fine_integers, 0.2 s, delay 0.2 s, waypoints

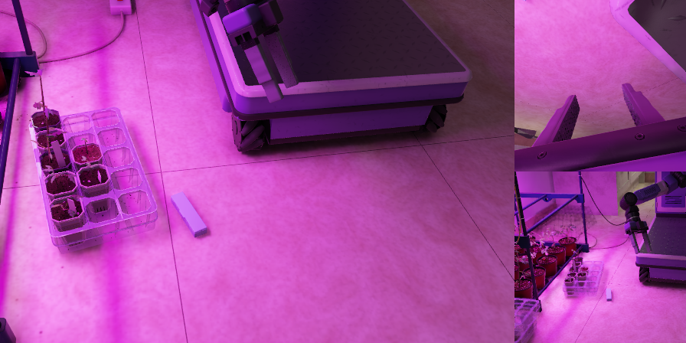R 442 -199 244, 51 38 -77, -76 63 -19, 64. Camera 1093 -454 734, -67 24 -71, 24 97 10
44171,-19883,24372,-11196,21877,1447,6366

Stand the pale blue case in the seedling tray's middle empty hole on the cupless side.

45420,-28446,18186,-8325,24233,1239,6366
